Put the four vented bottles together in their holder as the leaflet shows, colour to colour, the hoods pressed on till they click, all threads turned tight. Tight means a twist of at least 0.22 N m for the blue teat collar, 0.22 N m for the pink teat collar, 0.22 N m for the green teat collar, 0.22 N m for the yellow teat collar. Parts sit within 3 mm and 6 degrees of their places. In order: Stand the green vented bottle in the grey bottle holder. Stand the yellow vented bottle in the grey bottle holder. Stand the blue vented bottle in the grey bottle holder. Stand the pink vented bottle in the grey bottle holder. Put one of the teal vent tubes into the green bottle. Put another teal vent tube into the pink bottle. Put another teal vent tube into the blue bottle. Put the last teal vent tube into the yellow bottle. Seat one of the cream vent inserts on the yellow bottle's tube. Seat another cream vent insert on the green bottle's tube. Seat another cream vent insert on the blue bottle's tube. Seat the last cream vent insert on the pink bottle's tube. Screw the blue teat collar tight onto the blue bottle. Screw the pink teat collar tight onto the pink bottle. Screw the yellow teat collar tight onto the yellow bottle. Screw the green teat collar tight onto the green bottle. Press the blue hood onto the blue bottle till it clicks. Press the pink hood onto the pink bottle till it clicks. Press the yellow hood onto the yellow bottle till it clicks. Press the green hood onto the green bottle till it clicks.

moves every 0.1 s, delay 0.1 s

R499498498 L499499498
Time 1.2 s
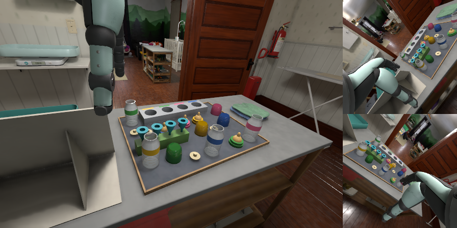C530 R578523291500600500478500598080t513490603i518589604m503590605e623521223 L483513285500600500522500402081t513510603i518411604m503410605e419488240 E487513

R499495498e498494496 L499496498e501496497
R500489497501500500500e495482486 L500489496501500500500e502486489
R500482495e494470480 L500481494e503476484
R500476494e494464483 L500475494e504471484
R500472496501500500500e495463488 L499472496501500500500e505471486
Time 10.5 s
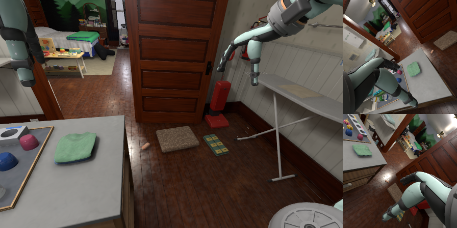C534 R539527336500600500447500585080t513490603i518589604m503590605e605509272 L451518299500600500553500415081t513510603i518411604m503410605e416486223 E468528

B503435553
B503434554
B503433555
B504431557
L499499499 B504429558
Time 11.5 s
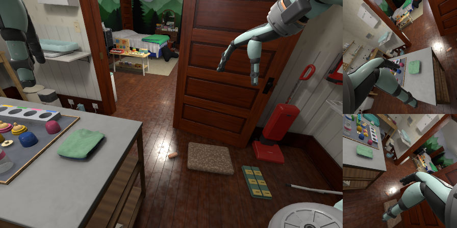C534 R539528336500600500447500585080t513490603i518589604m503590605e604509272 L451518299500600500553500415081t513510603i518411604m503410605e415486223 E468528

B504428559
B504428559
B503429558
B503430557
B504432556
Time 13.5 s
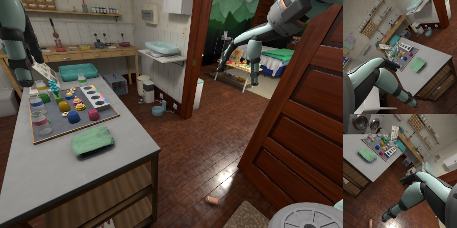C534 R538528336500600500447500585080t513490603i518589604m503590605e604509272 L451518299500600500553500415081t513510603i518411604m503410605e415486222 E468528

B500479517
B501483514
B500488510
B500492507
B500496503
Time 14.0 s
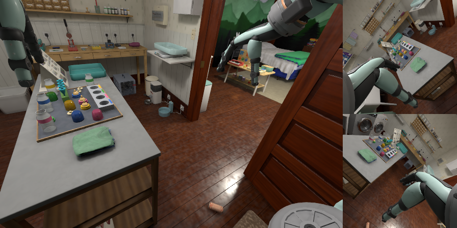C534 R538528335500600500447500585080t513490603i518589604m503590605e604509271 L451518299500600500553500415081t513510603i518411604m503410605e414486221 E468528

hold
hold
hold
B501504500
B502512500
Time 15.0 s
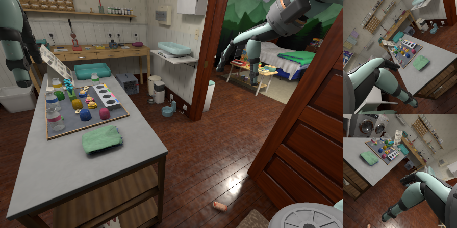C534 R538528335500600500447500585080t513490603i518589604m503590605e603509271 L450518299500600500553500415081t513510603i518411604m503410605e414486221 E468528

B509551499
B510556499
B512561499
B513564499
B512566499
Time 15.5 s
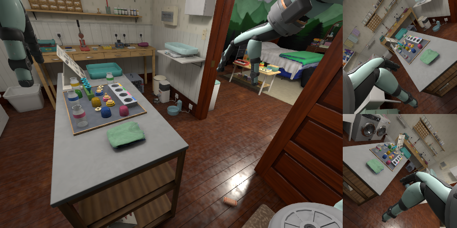C534 R538528335500600500447500585080t513490603i518589604m503590605e603509271 L451518299500600500553500415081t513510603i518411604m503410605e414486222 E468528

B512568499
B513569499
B513568499
B513567499
B513566499
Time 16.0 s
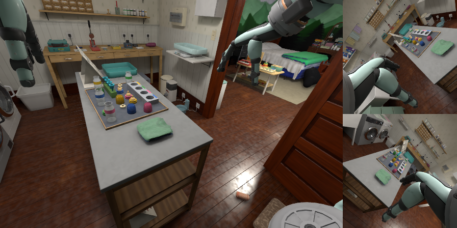C534 R539527336500600500447500585080t513490603i518589604m503590605e605509272 L451518299500600500553500415081t513510603i518411604m503410605e416486222 E468528

B512563499
B511559499
B510554499
B510550499
B509544499
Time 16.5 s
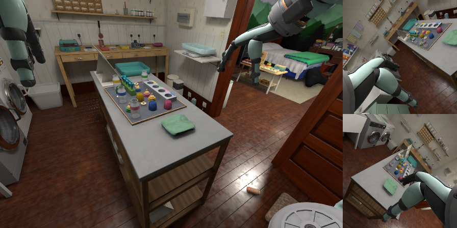C534 R539527336500600500447500585080t513490603i518589604m503590605e606509272 L451518299500600500553500415081t513510603i518411604m503410605e417486222 E468528

B507538499
B505531500
B504524500
B503517500
B502509500
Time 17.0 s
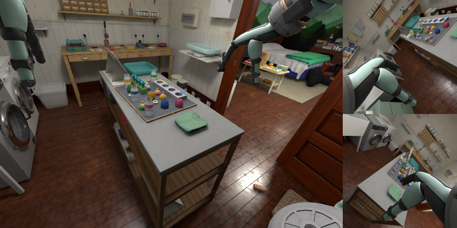C534 R539527336500600500447500585080t513490603i518589604m503590605e606509272 L451518299500600500553500415081t513510603i518411604m503410605e417486223 E468528

B503504500
B508504500
B516507499
B525511499
B534515500
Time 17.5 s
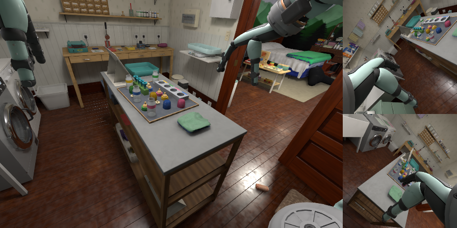C534 R539528336499600501447499585080t513490603i518589604m503590605e602509273 L451517299499600500553501415081t513510603i518411604m503410605e413486223 E468528

B541519500
B548522500
B553524500
B556526500
B559527500
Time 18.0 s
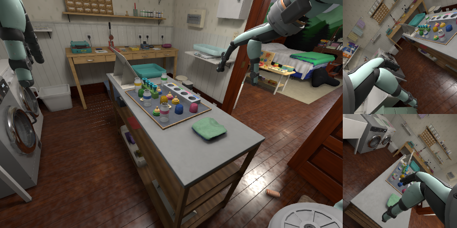C534 R539527336500600500447500585080t513490603i518589604m503590605e604509272 L451518299500600500553500415081t513510603i518411604m503410605e415486223 E468528

B561527500
B560527500
B558527500
B556526500
B551523500
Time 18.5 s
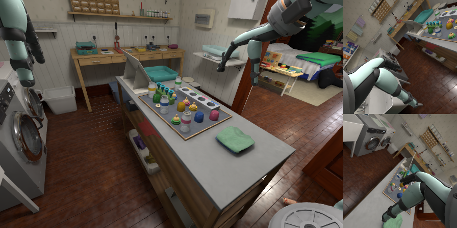C534 R539528336500600500447500585080t513490603i518589604m503590605e605509271 L451518299500600500553500415081t513510603i518411604m503410605e416486222 E468528

B545520500
B538518500
B530514500
B522510500
B513506500
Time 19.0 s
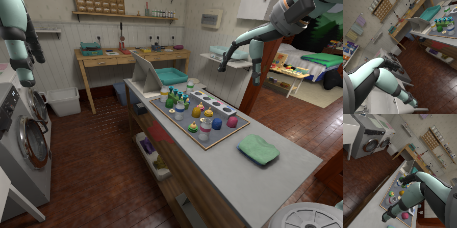C534 R539527335500600500447500585080t513490603i518589604m503590605e606509270 L452518299500600500553500415081t513510603i518411604m503410605e417486221 E468528

hold
B502500500
B504500500
B508500500
B511500500
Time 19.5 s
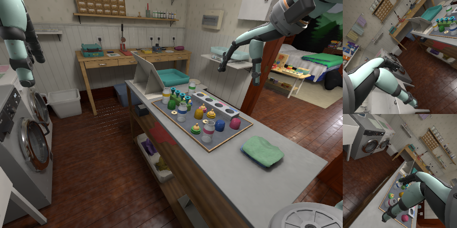C534 R539527335500600501447499585080t513490603i518589604m503590605e604509272 L451517299500600500553501415081t513510603i518411604m503410605e415486223 E468528

B514500500
B517500500
B521500500
B523500500
B526500500
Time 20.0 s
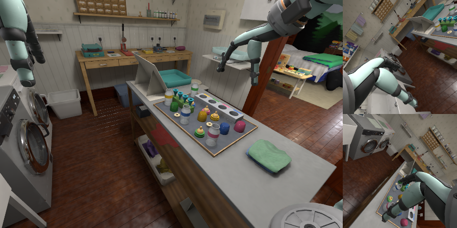C534 R539528336500600500447500585080t513490603i518589604m503590605e604509272 L451518299500600500553500415081t513510603i518411604m503410605e415486223 E468528

B529500500
B532500500
B535500500
B538500500
B540500500
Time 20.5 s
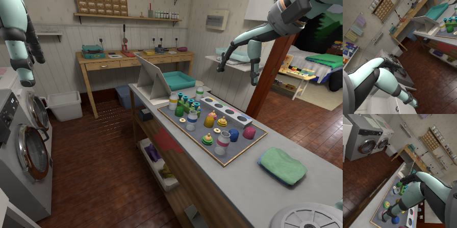C534 R539527336500600500447500585080t513490603i518589604m503590605e604509272 L451518299500600500553500415081t513510603i518411604m503410605e415486223 E468528

B543500500
B545500500
B547500500
B550500500
B552500500
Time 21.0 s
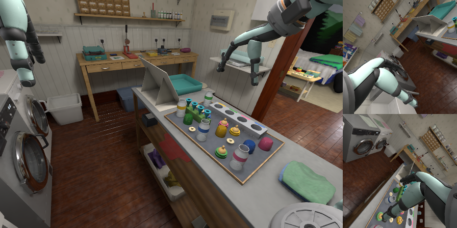C534 R539528336500600500447500585080t513490603i518589604m503590605e604509272 L451518299500600500553500415081t513510603i518411604m503410605e415486223 E468528

B554500500
B556500500
B558500500
B560500500
B562500500
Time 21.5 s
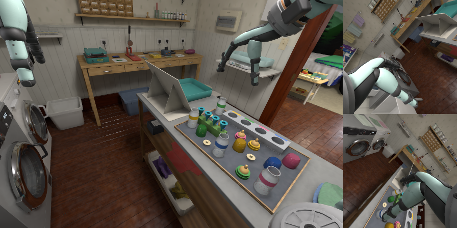C534 R539528336500600500447500585080t513490603i518589604m503590605e604509272 L451518299500600500553500415081t513510603i518411604m503410605e415486223 E468528

B563500500
B564500500
B566500501
B567500501
B568500500
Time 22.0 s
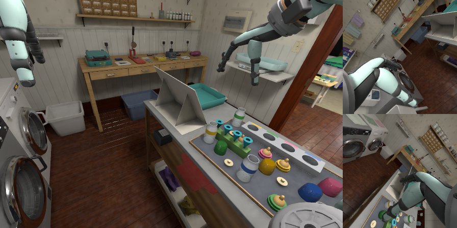C534 R539527336500600500447500585080t513490603i518589604m503590605e604509272 L451518299500600500553500415081t513510603i518411604m503410605e415486223 E468528

B569500500
B570500500
B571500500
B571500500
B571500500
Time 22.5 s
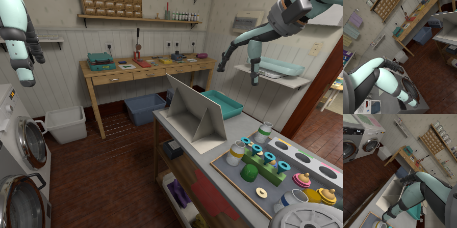C534 R539528336500600500447500585080t513490603i518589604m503590605e604509272 L451518299500600500553500415081t513510603i518411604m503410605e415486222 E468528

B572500500
B572500500
B572500500
B572500500
B572500500
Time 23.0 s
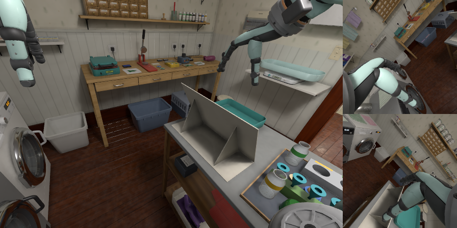C534 R539528336500600500447500585080t513490603i518589604m503590605e604509272 L451518299500600500553500415081t513510603i518411604m503410605e415486222 E468528

B571500500
B571500500
B570500501
B569500501
B569500500
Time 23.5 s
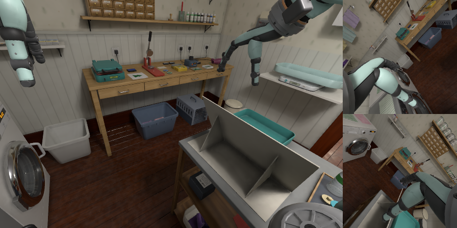C534 R539528336500600500447500585080t513490603i518589604m503590605e605509271 L451518299500600500553500415081t513510603i518411604m503410605e415486222 E468528

B568500500
B566500500
B565500500
B563500500
B562500500
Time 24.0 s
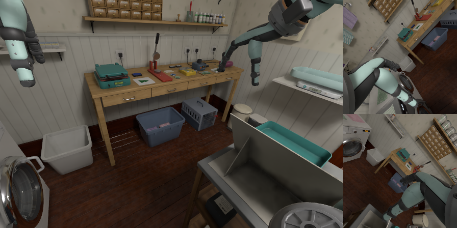C534 R539528336500600500447500585080t513490603i518589604m503590605e605509271 L451518299500600500553500415081t513510603i518411604m503410605e416486222 E468528

B561500500
B558500500
B556500500
B555500500
B553500500
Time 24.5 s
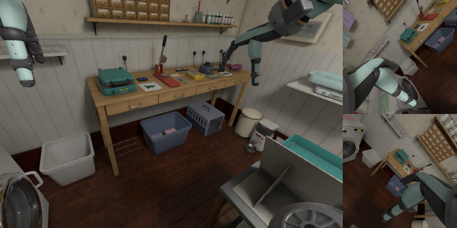C534 R539528336500600500447500585080t513490603i518589604m503590605e605509271 L451518299500600500553500415081t513510603i518411604m503410605e416486222 E468528

B551500500
B548500500
B546500500
B543500500
B541500500
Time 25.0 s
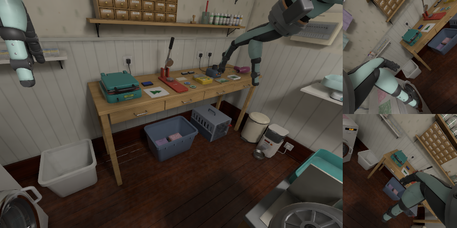C534 R539528335500600500447500585080t513490603i518589604m503590605e605509271 L451518299500600500553500415081t513510603i518411604m503410605e416486222 E468528

B539500500
B536500500
B532500500
B530500500
B527500500
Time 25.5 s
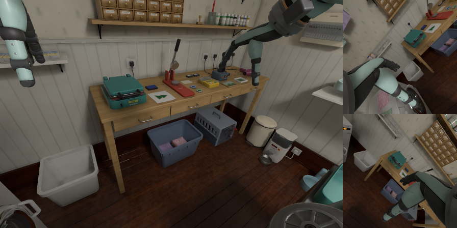C534 R539528335500600500447500585080t513490603i518589604m503590605e605509271 L451518299500600500553500415081t513510603i518411604m503410605e416486221 E468528

B524500500
B522500501
B519500500
B515500500
B512500500
